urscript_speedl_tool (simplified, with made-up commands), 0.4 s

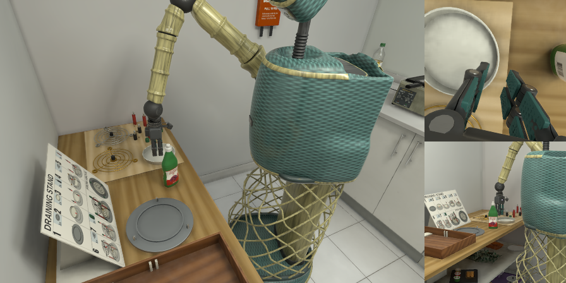R -258 745 1053, -1 100 0, 17 0 -99, 30. Base. Camera 845, 1 55 84, 100 -2 0

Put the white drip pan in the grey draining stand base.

speedl(in_tool([0.001, 0.004, 0.112, 0.00, 0.00, 0.00]), a=5)
rq_move(186)
set_base([0.000, 0.000, 0.000])
